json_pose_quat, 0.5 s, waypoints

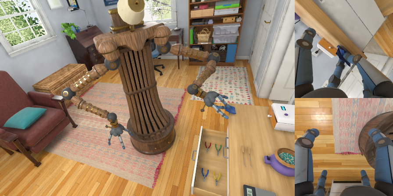R 290 -400 517, 0 0 -100, 0 100 0, 195, tips 0 -110 179, 109 0 179, 0 109 179, -109 0 179. L 691 412 815, 62 63 -47, -33 -33 -88, 0, tips 0 11 182, 118 0 176, 0 -8 183, -116 0 177. Camera 1330 -375 1632, -78 23 -58, 39 91 -16
{"right": {"position": [0.290, -0.400, 0.517], "rotation": [0.001, 0.000, -1.000, 0.001], "gripper": 0.195, "thumb": [0.000, -0.110, 0.179], "index": [0.109, 0.000, 0.179], "middle": [0.000, 0.109, 0.179], "ring": [-0.109, 0.000, 0.179]}, "left": {"position": [0.691, 0.412, 0.815], "rotation": [0.477, -0.792, 0.327, -0.197], "gripper": 0.000, "thumb": [0.000, 0.011, 0.182], "index": [0.118, 0.000, 0.176], "middle": [0.000, -0.008, 0.183], "ring": [-0.116, 0.000, 0.177]}}

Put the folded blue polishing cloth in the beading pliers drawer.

{"right": {"position": [0.290, -0.399, 0.517], "rotation": [0.001, 0.000, -1.000, 0.000]}, "left": {"position": [0.691, 0.382, 0.818], "rotation": [0.397, -0.835, 0.345, -0.163], "thumb": [0.000, -0.009, 0.171], "index": [0.115, 0.000, 0.177], "middle": [0.000, 0.019, 0.169], "ring": [-0.116, 0.000, 0.176]}}
